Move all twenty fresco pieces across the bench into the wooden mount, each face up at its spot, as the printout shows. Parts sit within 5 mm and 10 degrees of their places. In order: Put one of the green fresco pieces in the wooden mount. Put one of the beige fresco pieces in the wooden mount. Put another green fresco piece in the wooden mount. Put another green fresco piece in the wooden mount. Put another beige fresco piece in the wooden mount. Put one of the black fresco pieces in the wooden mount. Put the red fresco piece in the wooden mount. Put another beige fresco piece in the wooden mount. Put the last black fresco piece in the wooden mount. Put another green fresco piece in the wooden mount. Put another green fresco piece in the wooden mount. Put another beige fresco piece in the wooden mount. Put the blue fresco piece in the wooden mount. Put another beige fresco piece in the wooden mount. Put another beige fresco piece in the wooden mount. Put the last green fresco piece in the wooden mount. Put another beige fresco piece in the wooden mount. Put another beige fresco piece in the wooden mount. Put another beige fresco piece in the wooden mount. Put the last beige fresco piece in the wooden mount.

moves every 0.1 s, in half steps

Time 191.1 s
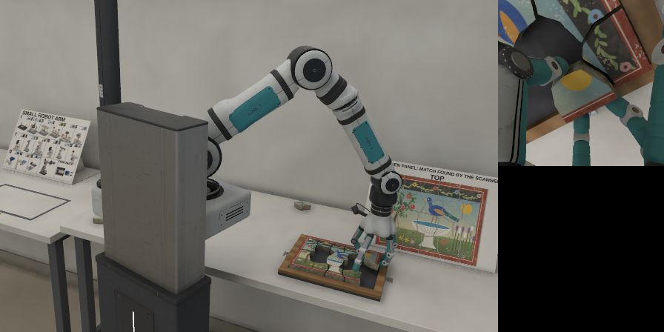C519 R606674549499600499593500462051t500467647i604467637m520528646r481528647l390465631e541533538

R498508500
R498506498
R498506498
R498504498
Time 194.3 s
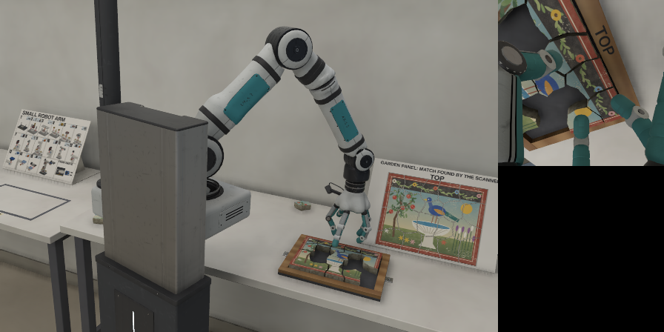C519 R587664570500600499598499479066t500459647i611464631m524533647r476533646l388464629e527522547

R426500580502464502500
R426500582502462502500
R426502582500462502500
R426500580500460502500
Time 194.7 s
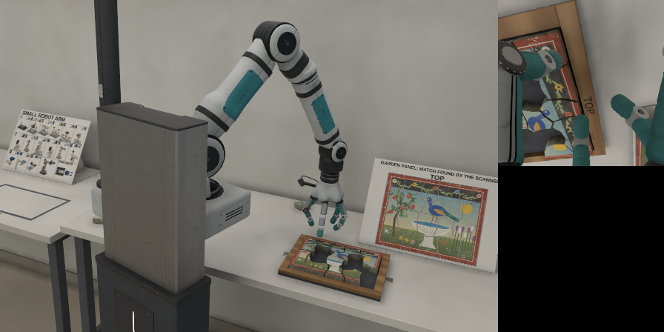C519 R571664587500600499600500507066t500459647i611464631m524533647r476533646l388464629e520520555

R426500580502460500500
R426500580502462500500
R428502580502462502500
R428502580502462502500
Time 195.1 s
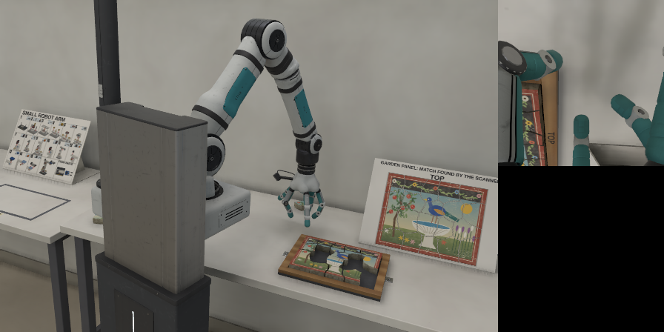C519 R555665605500600499593500536066t500459647i611464631m524533647r476533646l388464629e512519564

R428500580502462502500
R426500580502462502500
R426500578502460502500
R428500580502460500500
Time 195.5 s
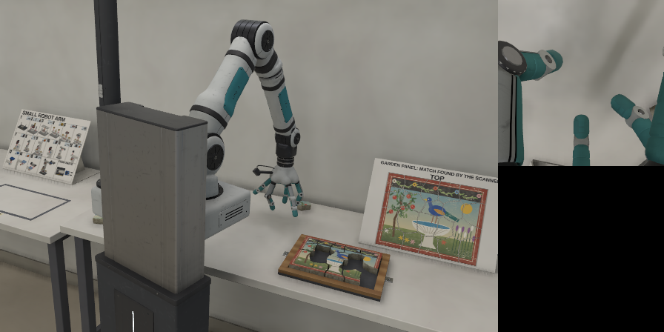C519 R539665623500600499579500562066t500459647i611464631m524533647r476533646l388464629e505521572

R428502580500462500500
R428502580500462502500
R428500580502462502500
R428500578502462502500
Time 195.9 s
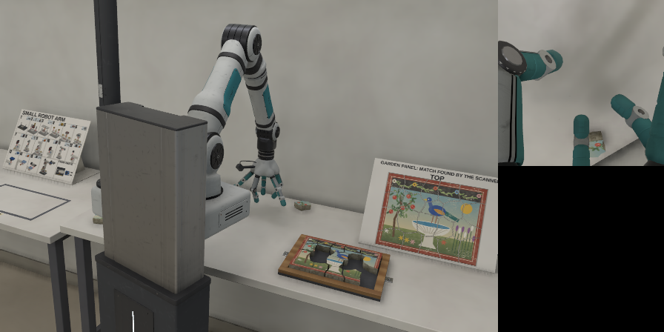C519 R523666641500600499558500582066t500459647i611464631m524533647r476533646l388464629e497524581

R428500578502462502500
R428500580502462500500
R428500580502460500500
R428500578500460502500
